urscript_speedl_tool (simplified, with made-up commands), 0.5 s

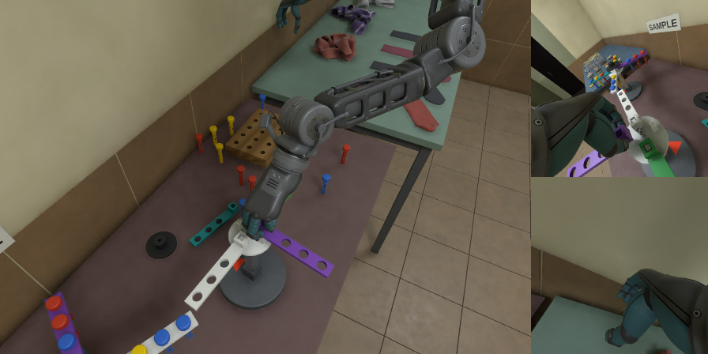R 97 549 1285, 0 100 0, -73 0 69, 60, tips 15 9 124, 21 84 125, 4 84 125, -12 85 122. L 2 542 371, 0 100 1, 57 -1 82, 18, tips 15 -31 124, 23 -64 125, 7 -64 126, -10 -42 56. Base. Camera 797, 1 74 67, 100 -2 0

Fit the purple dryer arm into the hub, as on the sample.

right: speedl(in_tool([0.000, 0.000, 0.000, 0.00, 0.00, 0.00]), a=5)
right: rq_move(96)
right: set_thumb([0.000, 0.000, 0.000])
right: set_index([0.000, 0.000, 0.000])
right: set_middle([0.000, 0.000, 0.000])
right: set_ring([0.000, 0.000, 0.000])
left: speedl(in_tool([0.000, -0.001, 0.003, 0.00, 0.00, -0.01]), a=5)
left: rq_move(247)
left: set_thumb([0.000, 0.000, 0.000])
left: set_index([0.000, 0.000, 0.000])
left: set_middle([0.000, 0.000, 0.000])
left: set_ring([0.000, 0.000, 0.000])
set_base([0.000, 0.000, 0.000])
